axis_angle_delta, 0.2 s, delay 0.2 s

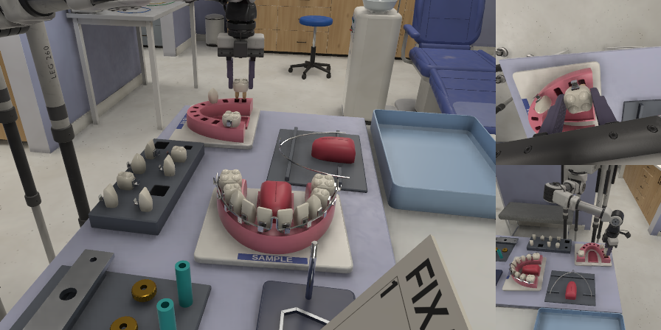R 594 368 92, 0 0 -100, 87 50 -1, 40. Base. Camera 1114 -470 414, -44 75 -49, 86 51 1

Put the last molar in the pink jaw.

position: 0.0 0.0 -2.4; rotation: 0.63 -0.59 0.50 0.1; gripper: 5.5
